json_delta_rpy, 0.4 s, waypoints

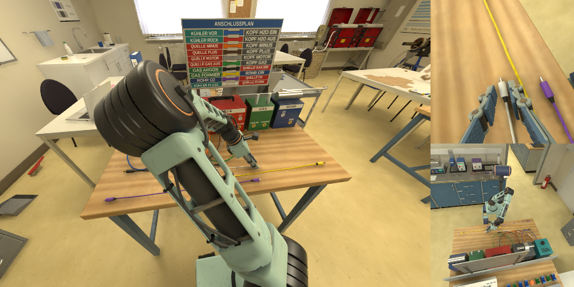R 417 -125 31, -6 -57 -82, -100 10 0, 24. Base. Head -9 41. Camera 3 122 546, 74 -11 -66, -15 -99 0

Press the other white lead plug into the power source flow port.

{"arm": {"position": {"x": 1.0, "y": -0.2, "z": -5.0}, "rotation": {"roll": 0.1, "pitch": 0.0, "yaw": 0.0}}, "base": {"forward": 0.2, "left": 0.0, "turn_left": 0.0}, "head": {"pan": 0.1, "tilt": 0.0}}
